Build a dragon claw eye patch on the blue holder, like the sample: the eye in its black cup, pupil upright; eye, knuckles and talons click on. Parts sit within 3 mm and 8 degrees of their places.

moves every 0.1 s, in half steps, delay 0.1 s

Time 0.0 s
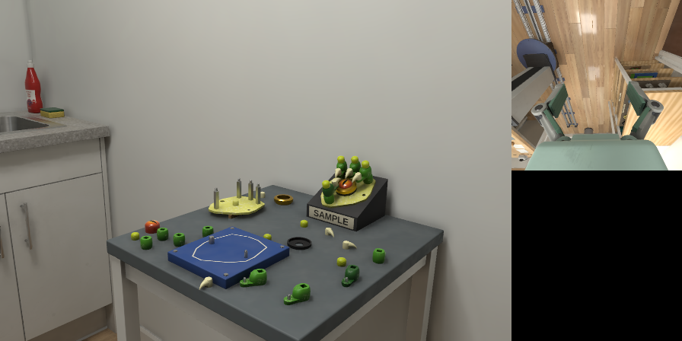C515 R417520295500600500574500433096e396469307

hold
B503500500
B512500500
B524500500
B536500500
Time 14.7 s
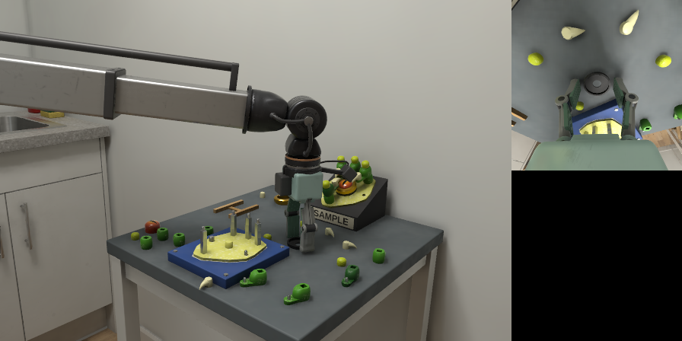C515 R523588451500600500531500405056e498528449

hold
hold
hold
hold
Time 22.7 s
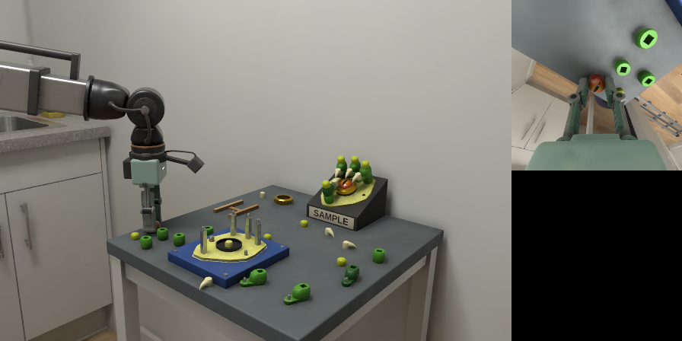C515 R451586466500600500496500400028e426525462

R542442469500458500500
R564448452500436500500
R579462441499420502500
R586476433500414500500
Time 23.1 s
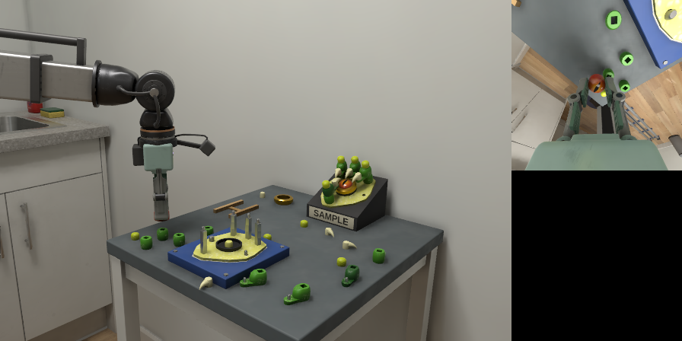C515 R460576459500600501528501404028e435517456

R586486433498412499500
R589490432498410499500
R589490432498410499500
R586492433500412500500
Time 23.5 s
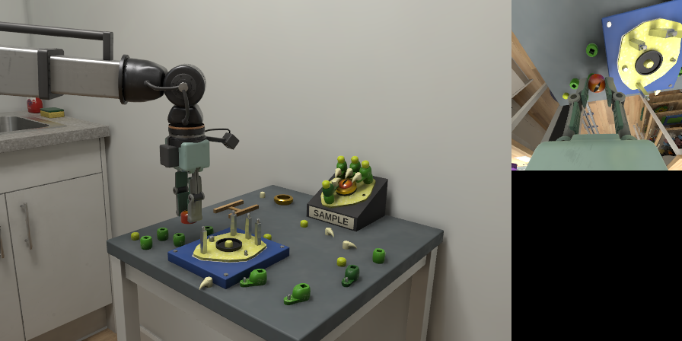C515 R475574448500600500573500431028e450515447

R580496437500416500500
R571504444500426500500
R555514457501442498500
R538522470501460498500
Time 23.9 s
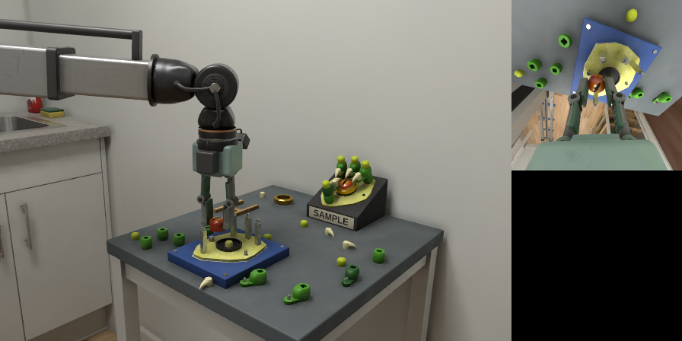C515 R488574438500600500595501470028e463516438

R521520485
R508510495498490499500
hold
hold
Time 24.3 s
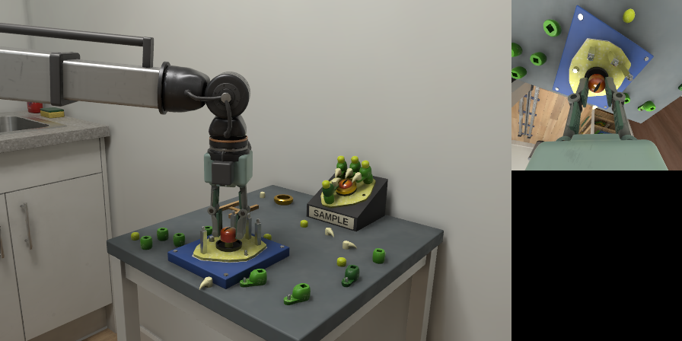C515 R490577436500600500598500479028e465518436

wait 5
R500502500
R500506500500502500500
R500508500
R500510500
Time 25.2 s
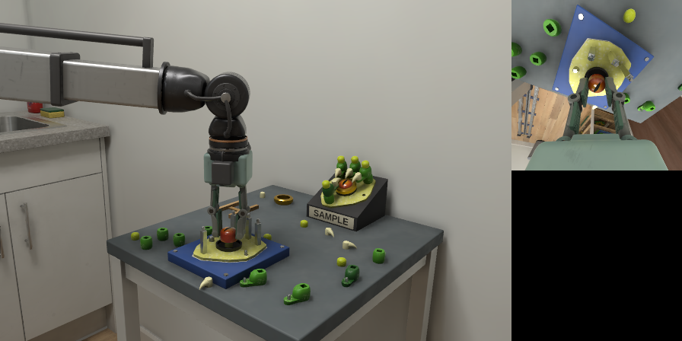C515 R490577436500600500598500479028e465518436

R500510500
R500510500
R500508500
hold
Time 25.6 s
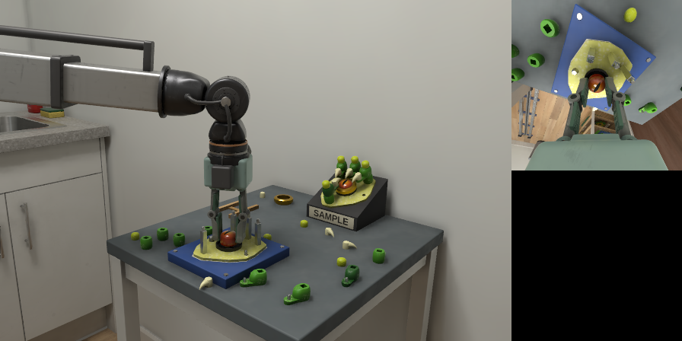C515 R490579436500600500598500479028e465520436

hold
hold
R500506500
R500510500
R500514500
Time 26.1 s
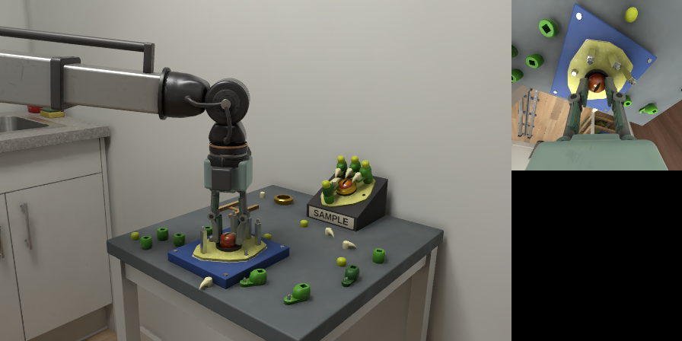C515 R490580436500600500598500479028e465520436

R500518500
R500524500
R500528500
R500530500
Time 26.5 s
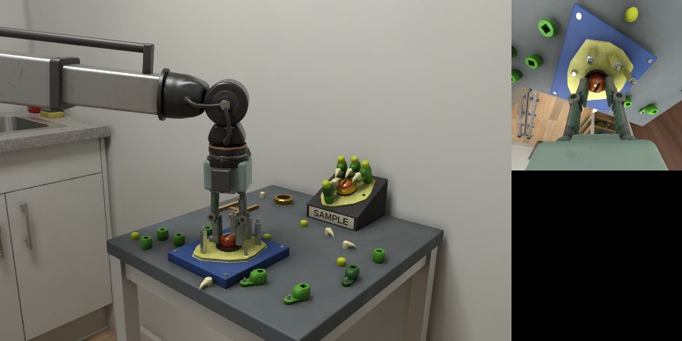C515 R490580436501600500598499479028e465521436

hold
hold
R500514500
R500502500
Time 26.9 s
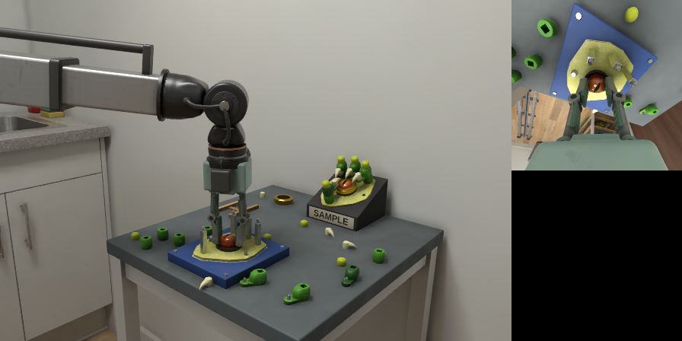C515 R490580436501600500598499478028e465521437

R500500500
R500500500499500502510
R500500500499500502506
hold
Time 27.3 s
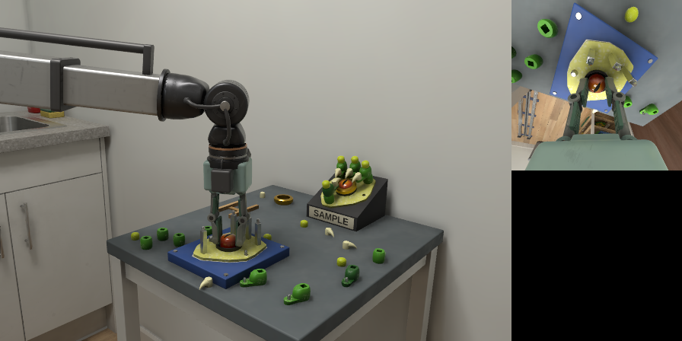C515 R490580436500600499598499478033e465521437

hold
R500494500
R497470501500498500500
R488448508502494501500
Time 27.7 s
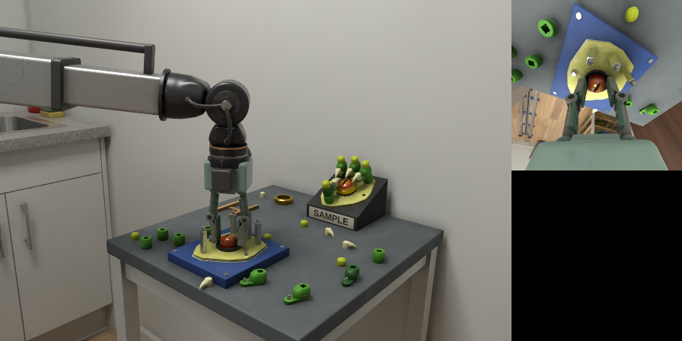C515 R490579436500600499598500479034e465519437

R450454530502482501500
R411476553500468500500
R388506566500462500500
R391524565500462500500
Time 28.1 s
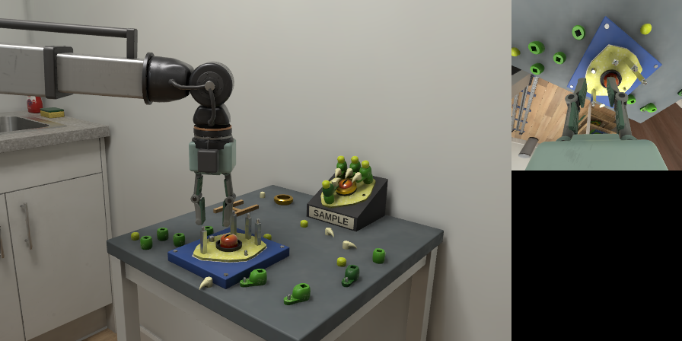C515 R478573443500600500600500494034e453515443

R417536549500470500500
R445536532500480500500
R472526517
R489514506502496501500
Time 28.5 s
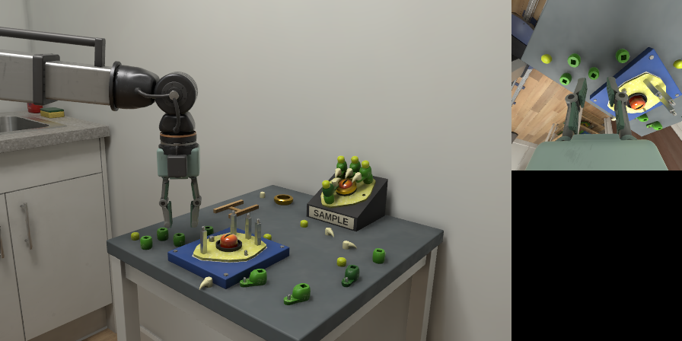C515 R466579450500600499600500508034e442519449

hold
hold
hold
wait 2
R500514500500506500500
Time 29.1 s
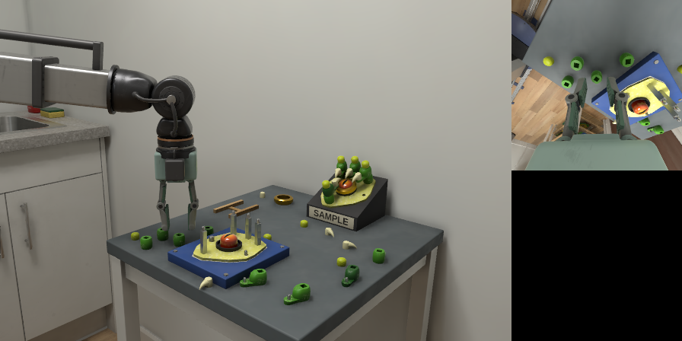C515 R466580450500600500600500508034e441520448

R500526500500512500500
R500534500
R500532500
R500522500
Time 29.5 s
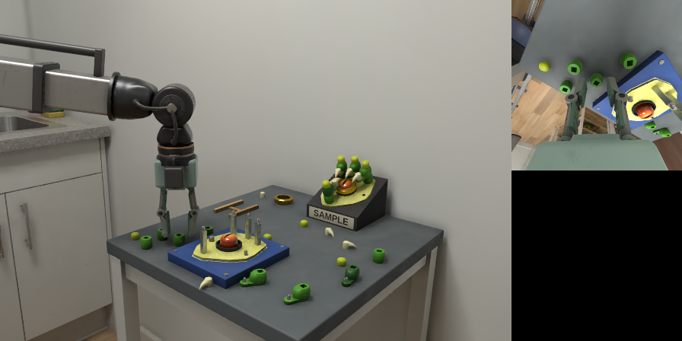C515 R466584450500600500600500503034e442524448

R500510500500502500500
R500504500
hold
hold
